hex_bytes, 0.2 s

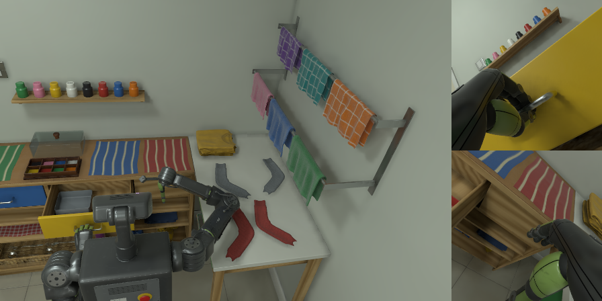R -192 1147 1143, 0 100 0, -20 0 98, 96, tips 15 -12 123, 21 106 124, 4 106 125, -13 107 122, -28 104 102. L -522 1324 1034, -17 43 89, 8 90 -42, 0, tips 16 -44 123, 21 -51 124, 5 -49 122, -12 -53 120, -28 -58 110. Base. Camera 1383, 6 60 79, 100 -10 0

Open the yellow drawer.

80080080080080080000080080080080080080080080080080080080080080080080081A7C6800800800FFF800800800800800800800800800800800800800800800800800800
